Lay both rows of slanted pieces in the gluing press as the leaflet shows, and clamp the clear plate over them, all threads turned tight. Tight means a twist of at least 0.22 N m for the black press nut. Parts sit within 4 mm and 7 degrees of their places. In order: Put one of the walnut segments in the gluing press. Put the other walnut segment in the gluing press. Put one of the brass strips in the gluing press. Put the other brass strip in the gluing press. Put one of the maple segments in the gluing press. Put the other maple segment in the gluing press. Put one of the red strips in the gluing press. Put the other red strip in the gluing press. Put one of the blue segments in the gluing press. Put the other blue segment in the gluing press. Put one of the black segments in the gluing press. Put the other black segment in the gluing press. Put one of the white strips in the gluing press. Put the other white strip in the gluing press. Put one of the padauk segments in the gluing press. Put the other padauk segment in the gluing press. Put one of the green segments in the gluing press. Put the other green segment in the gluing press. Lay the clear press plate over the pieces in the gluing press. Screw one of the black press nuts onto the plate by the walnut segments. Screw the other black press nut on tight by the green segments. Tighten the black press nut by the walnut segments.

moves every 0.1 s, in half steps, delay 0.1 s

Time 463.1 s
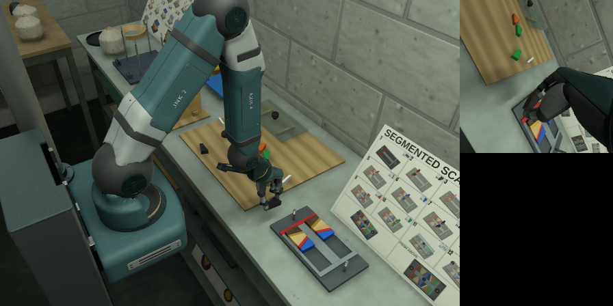C541 R526713438509597479567510574024t515520624i516572626m506545562e493570421

R594504388496538502500
R589518397497532500500
R579534412497528500500
R550552441
R522560469499506499500
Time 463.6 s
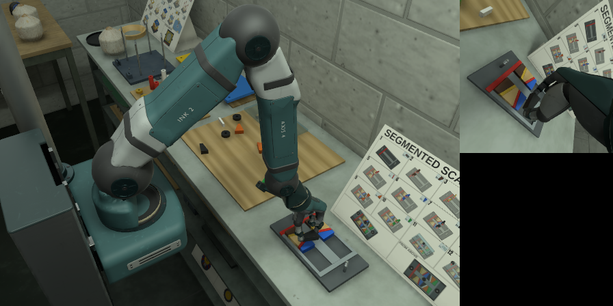C541 R547718413500597476585513551024t515520624i516572626m506545562e505575405

R506540487
R503514494
R500502497
hold
hold
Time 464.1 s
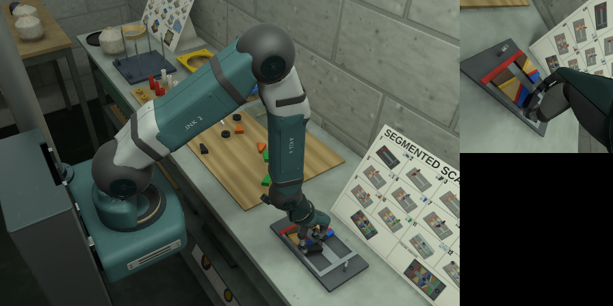C541 R549724411500597475586512550024t515520624i516572626m506545562e512582403

hold
hold
R499508501
R497516503501500499500
R499512504
R500504503500500497500
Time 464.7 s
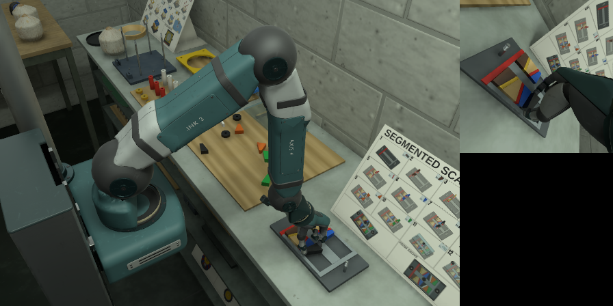C541 R549726411501597476586512550024t515520624i516572626m506545562e513584404

R500502500502500491500
R497502500502500486500
R494502500503500484500
R494502500503500484500
R494502500
